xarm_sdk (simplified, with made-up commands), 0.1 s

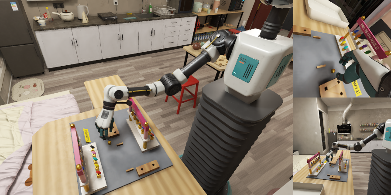R 623 -283 90, 0 0 -100, 79 61 0, 32, tips 15 23 124, 24 70 125, 7 70 125, -10 40 66, -21 39 60. Base. Camera 814 294 801, -47 -63 -62, -82 56 5
arm.set_servo_cartesian([622.9, -282.8, 90.1, 179.9, -0.2, 127.7])
arm.set_gripper_position(283)
arm.move_thumb(15.2, 23.3, 124.4)
arm.move_index(24.0, 70.3, 125.0)
arm.move_middle(6.6, 70.2, 125.0)
arm.move_ring(-9.6, 39.9, 66.2)
arm.move_little(-20.9, 38.7, 59.9)
base.move(0.0, 0.0, 0.0)

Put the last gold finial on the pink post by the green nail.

arm.set_servo_cartesian([624.7, -281.4, 82.0, 179.9, -0.2, 127.7])
arm.set_gripper_position(285)
arm.move_thumb(15.3, 23.0, 124.4)
arm.move_index(24.0, 71.0, 124.8)
arm.move_middle(6.6, 70.1, 125.0)
arm.move_ring(-9.6, 39.8, 66.1)
arm.move_little(-21.1, 39.1, 59.5)
